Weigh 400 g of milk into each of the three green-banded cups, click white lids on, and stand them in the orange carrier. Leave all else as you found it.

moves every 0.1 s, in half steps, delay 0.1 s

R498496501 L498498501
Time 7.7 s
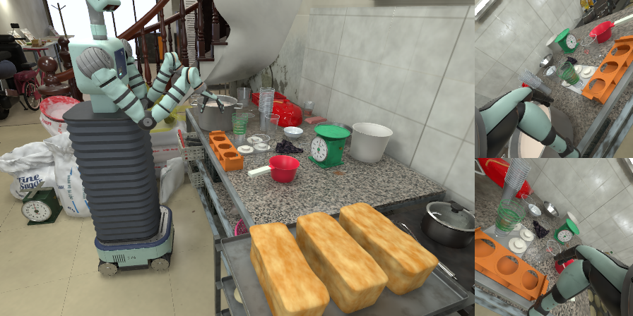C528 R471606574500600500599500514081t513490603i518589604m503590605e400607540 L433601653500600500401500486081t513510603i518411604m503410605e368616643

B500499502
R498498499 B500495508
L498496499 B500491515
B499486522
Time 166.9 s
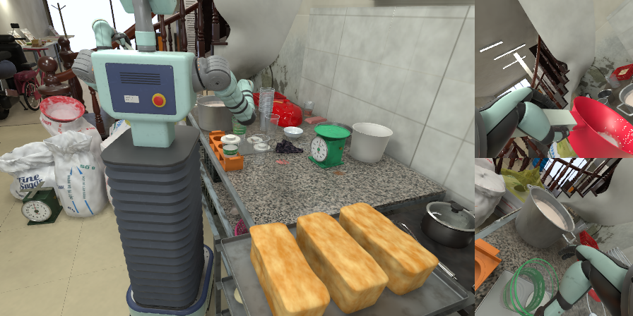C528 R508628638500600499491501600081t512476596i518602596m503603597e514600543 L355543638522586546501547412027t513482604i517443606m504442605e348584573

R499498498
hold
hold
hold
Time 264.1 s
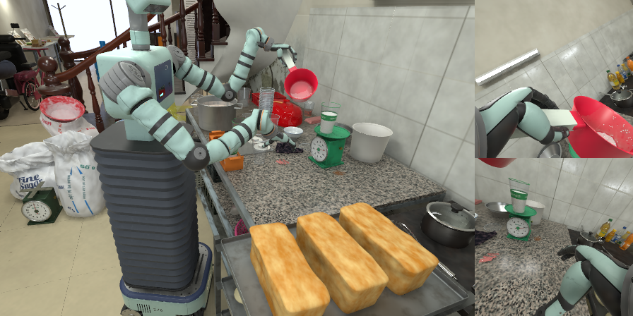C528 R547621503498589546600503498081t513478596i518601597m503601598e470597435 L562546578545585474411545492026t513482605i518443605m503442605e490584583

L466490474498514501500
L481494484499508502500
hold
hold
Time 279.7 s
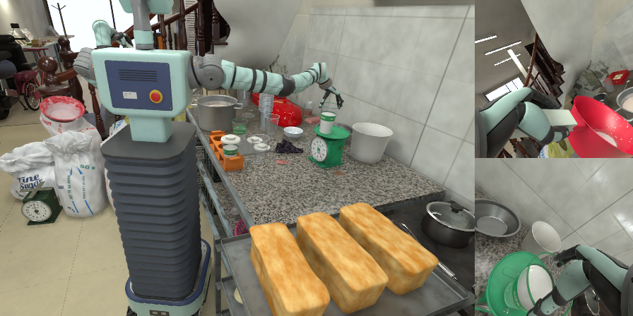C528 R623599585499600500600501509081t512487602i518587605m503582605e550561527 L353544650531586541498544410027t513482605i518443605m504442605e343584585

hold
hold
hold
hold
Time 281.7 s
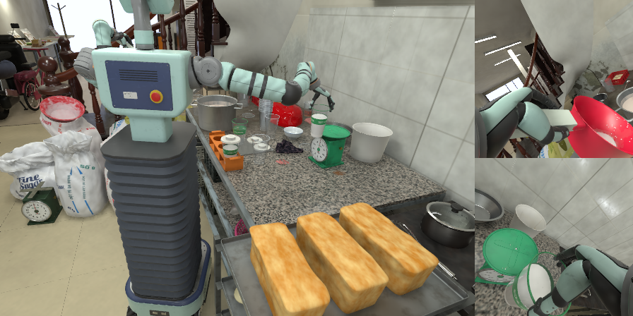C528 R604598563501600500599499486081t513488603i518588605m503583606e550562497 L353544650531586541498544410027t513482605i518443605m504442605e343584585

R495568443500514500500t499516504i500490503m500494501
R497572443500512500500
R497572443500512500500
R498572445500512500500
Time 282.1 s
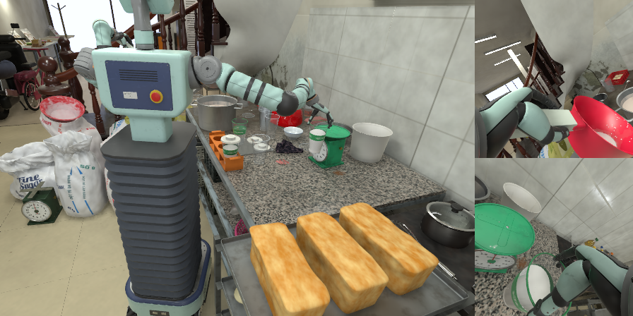C528 R603614551501600501597499476081t512486602i518587605m503581607e546570489 L353544650531586541498544410027t513482605i518443605m504442605e343584585

R499570449500512500500
R497566459500510500500
R497560472500506500500i499493502m501493499
R496546485
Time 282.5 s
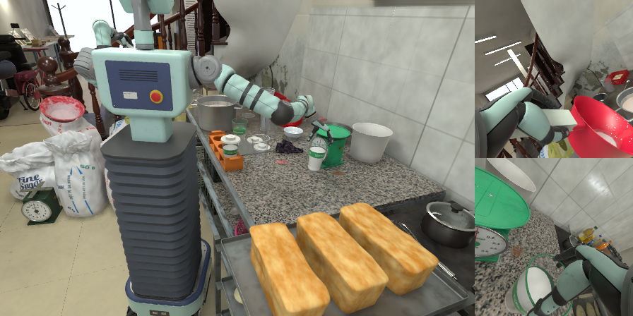C528 R603631541501600501595500467081t511487602i519586605m503582607e542577484 L353544650531586541498544410027t513482605i518443605m504442605e343584585

R498530492
R497512497
hold
R498492499
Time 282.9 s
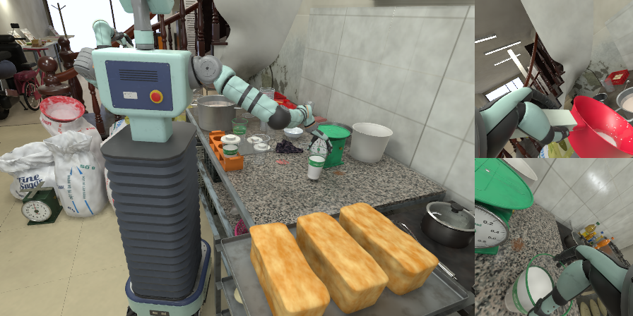C528 R603640539501600501594500467081t511487602i519586605m503582607e540580484 L353544650531586541498544410027t513482605i518443605m504442605e343584585

hold
Rt501516504i498492502
hold
hold
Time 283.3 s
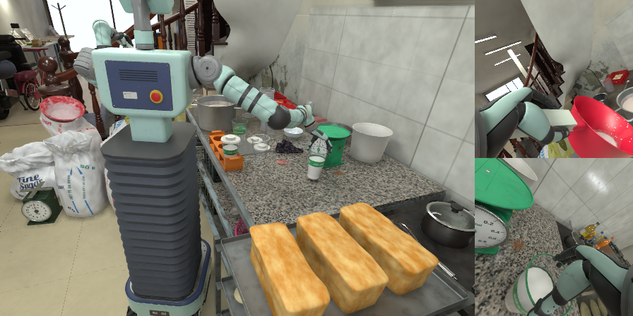C528 R603640539501600501594500467081t511487602i519586605m503582607e540580484 L353544650531586541498544410027t513482605i518443605m504442605e343584585

R498504499498500501500
R495514497
R495516497
R497512497
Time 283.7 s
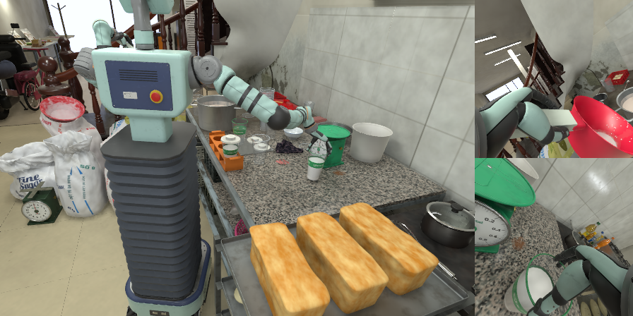C528 R603642539500600500594500467081t512487602i518586605m503582607e540581485 L353544650531586541498544410027t513482605i518443605m504442605e343584585

R497504497
hold
R499502498501502502500
hold
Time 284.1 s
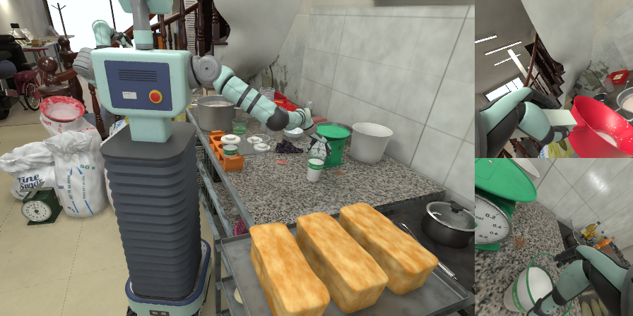C528 R603643538501600500594499467081t512487602i518586605m503582606e540582485 L353544650531586541498544410027t513482605i518443605m504442605e343584585

hold
R498506499t501513503i499494501m501494500
Rt500505502i500498501m500498500
Rt500499500i501500500m500501500
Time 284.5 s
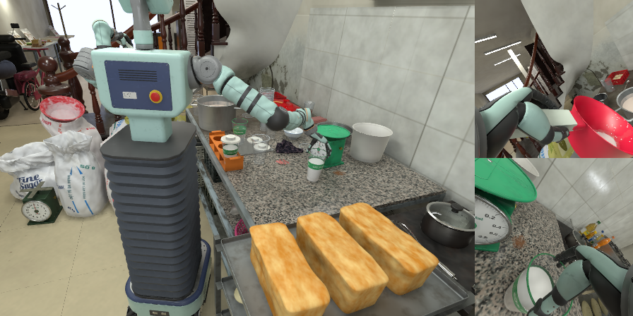C528 R603644539501600500594499466081t512487602i518587605m503582606e540582486 L353544650531586541498544410027t513482605i518443605m504442605e343584585

R499504498i500501500m500502500
Rt500500499i500502499m500502500
Rt500499499i500502499m500503500
Rt501497498i500505497m500506498
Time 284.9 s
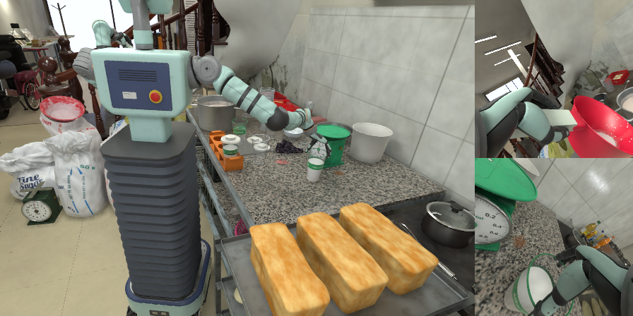C528 R603644539500600500594500466081t511482600i518588605m503584606e540583486 L353544650531586541498544410027t513482605i518443605m504442605e343584585

Rt502494495i500511493m500515493
Rt506493494i500511493m501515492
Rt505493494
Rt501498499
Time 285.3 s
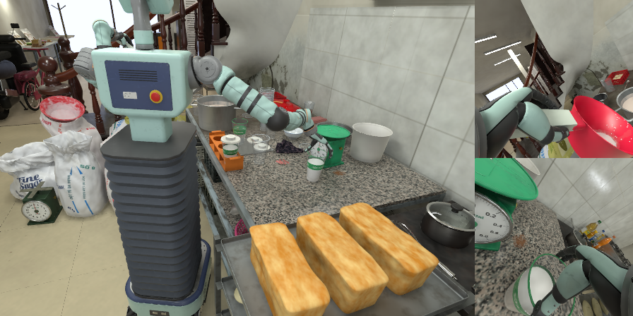C528 R603645539500600500594500466081t513476595i518597599m503596601e540583486 L353544650531586541498544410027t513482605i518443605m504442605e343584585

Rt495503502m500502499
Rt497504503
hold
hold
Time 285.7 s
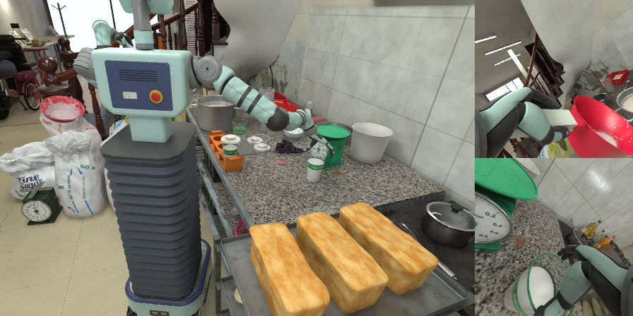C528 R603645539500600500594500466081t512476596i518601597m504601598e540583486 L353544650531586541498544410027t513482605i518443605m504442605e343584585

hold
hold
hold
hold
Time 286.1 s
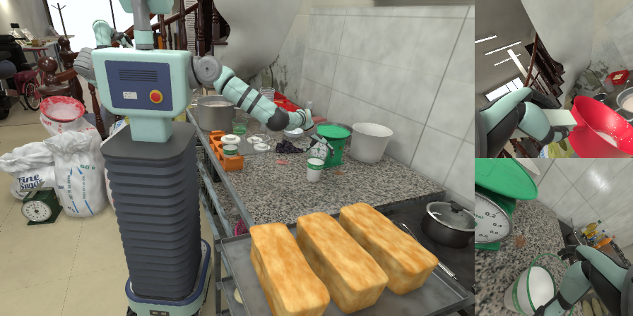C528 R603645539500600500594500466081t513477596i518601597m503601598e540583486 L353544650531586541498544410027t513482605i518443605m504442605e343584585

hold
hold
hold
hold
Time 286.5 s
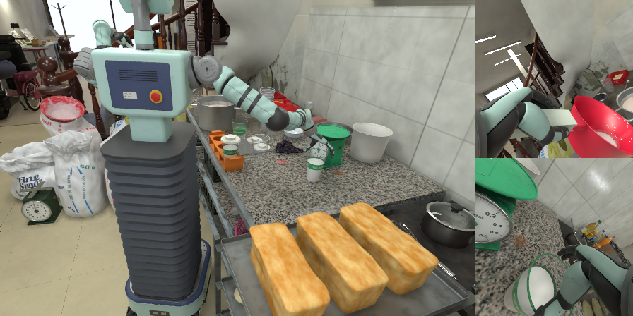C528 R603645539500600500594500466081t513477596i518601597m503601598e540583486 L353544650531586541498544410027t513482605i518443605m504442605e343584585

hold
R498494499
R498482499
R499468498500498500500
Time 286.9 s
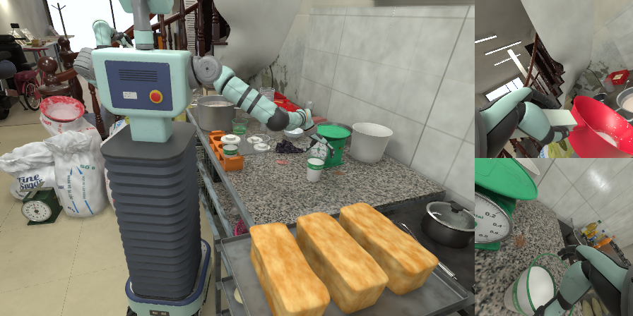C528 R603644539500600500594500466081t513477596i518601597m503601598e540583486 L353544650531586541498544410027t513482605i518443605m504442605e343584585

R499462498
R498462499
R498476499
R499490498
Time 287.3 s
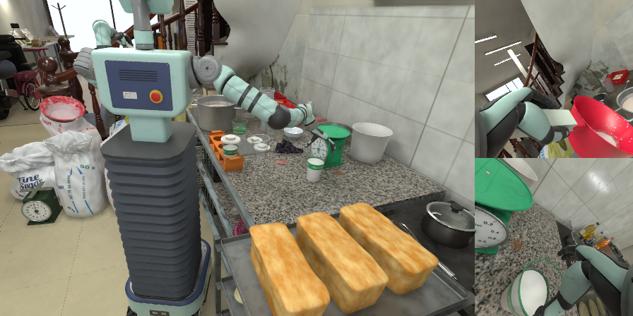C528 R603637538500600500594500467081t513477596i518601597m503601598e540580484 L353544650531586541498544410027t513482605i518443605m504442605e343584585

hold
hold
R498496499
hold
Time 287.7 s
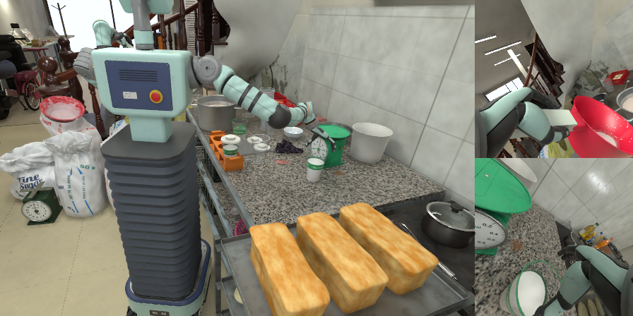C528 R603637539500600500594500467081t513477596i518601597m503601598e541579484 L353544650531586541498544410027t513482605i518443605m504442605e343584585

hold
hold
hold
hold
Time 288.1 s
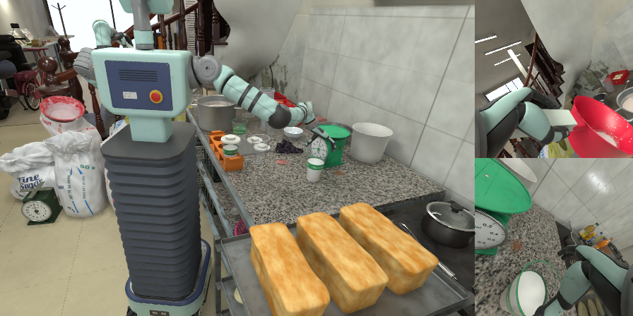C528 R603637539500600500594500467081t513477596i518601597m503601598e541579484 L353544650531586541498544410027t513482605i518443605m504442605e343584585

hold
hold
R490492515500494500500i500501500m500499501
R477490539500486500500t500505503i500495503m500493504
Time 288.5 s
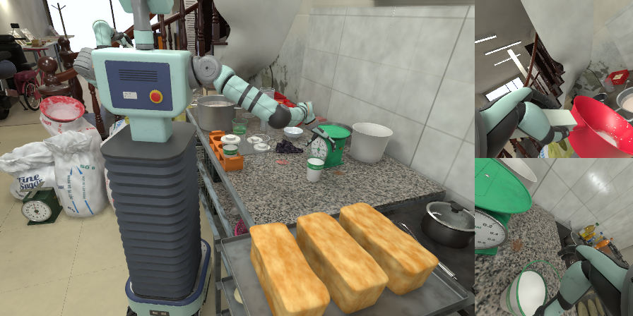C528 R603637539500600500594500467081t513477596i518601597m503601598e541579484 L353544650531586541498544410027t513482605i518443605m504442605e343584585

R463500570502474499500t500511507i500490507m500488507
R451512594502466499500t500512507i500489507m500488506
R445518606500462500500i500488506m500488504
R444518610500460500500t500508503i500486503m500488501e504516555
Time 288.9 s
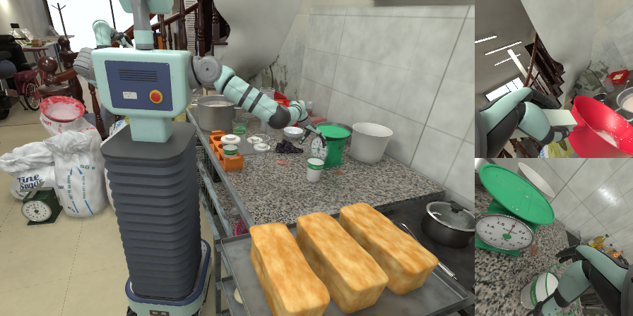C528 R596638553500600500599500484081t513485602i518594602m503592604e541582490 L353544650531586541498544410027t513482605i518443605m504442605e343584585

R440518607502458499500t500511502m500495500
R437518604502458501500i500495500m500496500
R432518601502460501500t500505500i500499500m500498500
R427518598502460499500t499500500i500499500m500499500
